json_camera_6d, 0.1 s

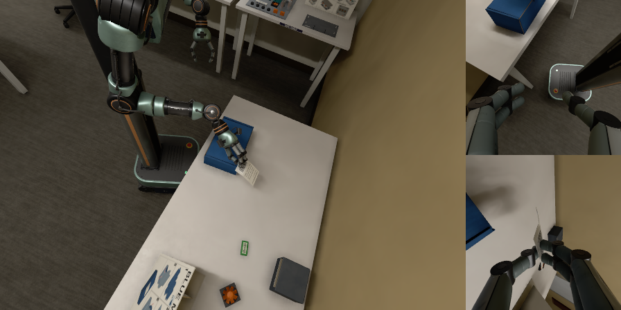R 34 35 892, 49 85 18, 56 -15 -81, 0, tips 0 -10 147, 12 2 144, -12 2 144. L -160 -511 1163, -2 88 48, -100 1 -8, 59, tips 0 39 145, 12 -38 147, -12 -38 146. Base. Camera 1753, 14 -49 -86
{"right": {"position": [0.034, 0.035, 0.892], "rotation": [0.665, -0.500, 0.554, 0.561, -0.155, -0.813], "gripper": 0.000, "thumb": [0.000, -0.010, 0.147], "index": [0.012, 0.002, 0.144], "middle": [-0.012, 0.002, 0.144]}, "left": {"position": [-0.160, -0.511, 1.163], "rotation": [0.073, 0.482, -0.873, -0.997, 0.013, -0.076], "gripper": 0.059, "thumb": [0.000, 0.039, 0.145], "index": [0.012, -0.038, 0.147], "middle": [-0.012, -0.038, 0.146]}, "base": [0.000, 0.000, 0.000]}

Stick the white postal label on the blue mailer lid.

{"right": {"position": [0.034, 0.036, 0.892], "rotation": [0.665, -0.501, 0.554, 0.562, -0.153, -0.813], "gripper": 0.000, "thumb": [0.000, -0.001, 0.142], "index": [0.012, -0.005, 0.141], "middle": [-0.012, -0.004, 0.140]}, "left": {"position": [-0.160, -0.510, 1.162], "rotation": [0.073, 0.484, -0.872, -0.997, 0.013, -0.076], "gripper": 0.060, "thumb": [0.000, 0.039, 0.145], "index": [0.012, -0.038, 0.147], "middle": [-0.012, -0.038, 0.146]}, "base": [-0.036, 0.041, 0.045]}
